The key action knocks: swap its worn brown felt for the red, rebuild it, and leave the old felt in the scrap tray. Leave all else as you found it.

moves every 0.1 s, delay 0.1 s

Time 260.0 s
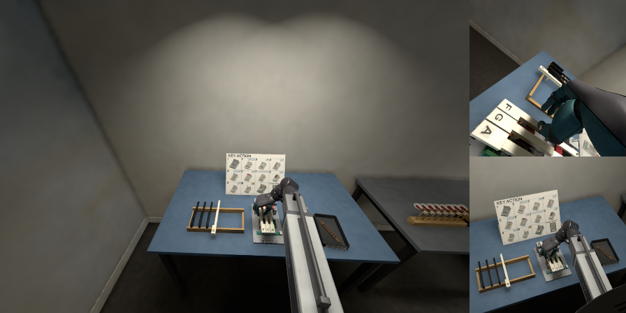C534 R534683385498600500400498506019t515530622i524564622m506564623r492530574l483531566e562632363

R443500504500499500500r500501503
R443500504l500501502
R443501504l500501502
R443501504500500500500
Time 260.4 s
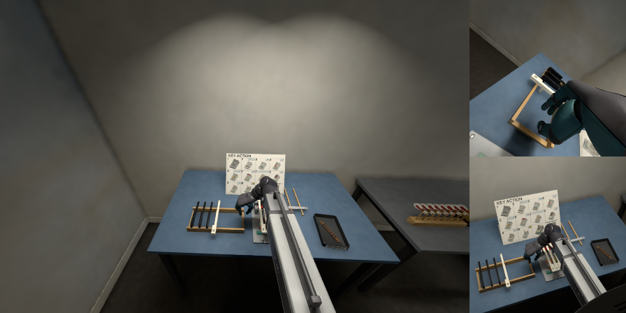C534 R510683387499600500400499505020t515530622i524565623m506565623r492531578l482532569e542632364

R443501504
R444501504
R445503504500500500500
R448507504
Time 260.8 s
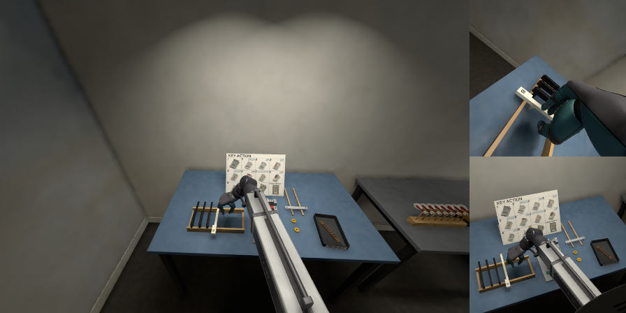C534 R486683388500600500400500505020t515530622i524565623m506565623r492531578l482533570e522632366

R465520503
R485531502
R497528501
R500519501
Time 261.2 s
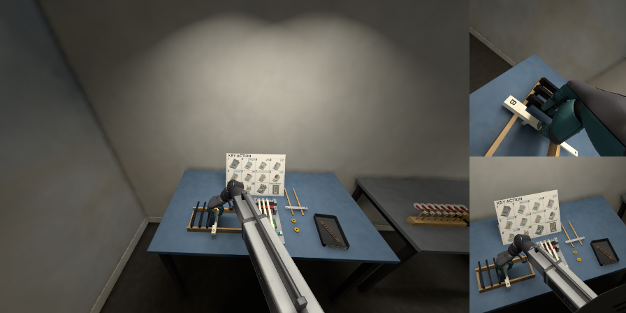C534 R474692389501600500400501505020t515530622i524565623m506565623r492531578l482533570e509638368

R501509501
hold
hold
R501500500
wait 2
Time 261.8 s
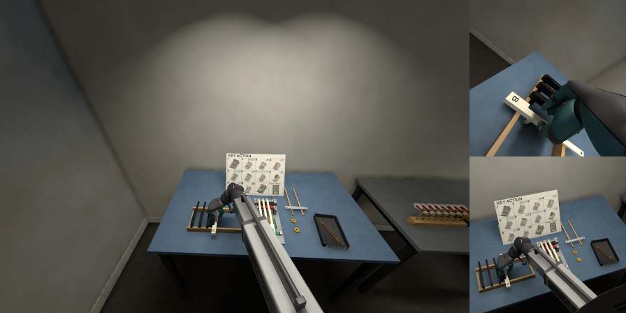C534 R473696389500600500400500505020t515530622i524565623m506565623r492531578l482533570e509642368

hold
R502508501
R502516501500499500500
R502517500
R502512500
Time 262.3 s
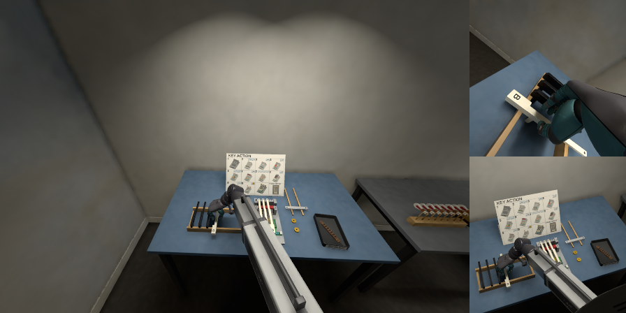C534 R473699389500600500400500504020t515530622i524565623m506565623r492531578l482533570e509645369

R501506500
R501502501
hold
hold
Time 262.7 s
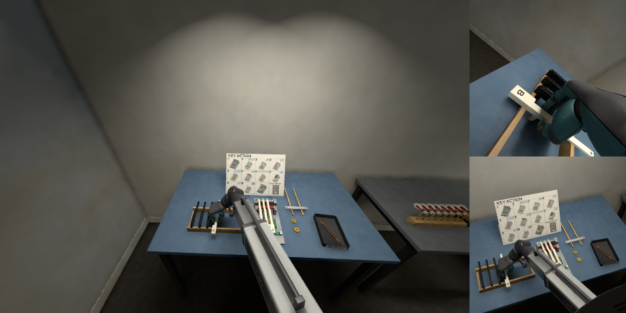C534 R474702389500600500400500504020t515530622i524565623m506565623r492531578l482533570e509648369

hold
Rt500504500i500494499m500497500
Rt500505500i500493499m500496500
Rt500505500i500494499m500496500
Rt500504500i500495499m500496500
Rt500499500i500499500m500496500
